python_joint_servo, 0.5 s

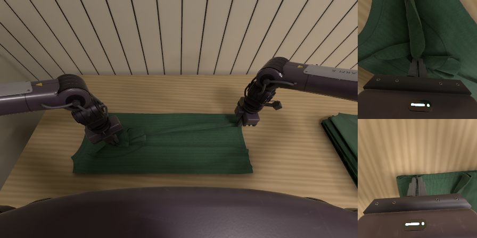R joints 96 53 -117 102 -68 -1 48, 458 -270 24, 0 0 -100, -100 0 0, 4. L joints 103 61 -125 121 -67 -6 -2, 374 263 33, 0 0 -100, 53 -85 0, 3. Torso joints 707. Base. Head 0 58. Camera 124 0 603, 53 0 -85, 0 -100 0
right.servo_j([1.675, 0.926, -2.040, 1.778, -1.179, -0.020, 0.832])
right.gripper.move(0.004)
left.servo_j([1.806, 1.071, -2.186, 2.112, -1.163, -0.108, -0.034])
left.gripper.move(0.003)
torso.move(0.707)
base.move(0.000, 0.000, 0.000)
head.move(-0.003, 1.012)

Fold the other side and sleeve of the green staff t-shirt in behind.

right.servo_j([1.675, 0.936, -2.040, 1.800, -1.185, -0.029, 0.842])
right.gripper.move(0.028)
left.servo_j([1.810, 1.103, -2.191, 2.127, -1.164, -0.121, -0.044])
left.gripper.move(0.028)
head.move(-0.005, 1.011)
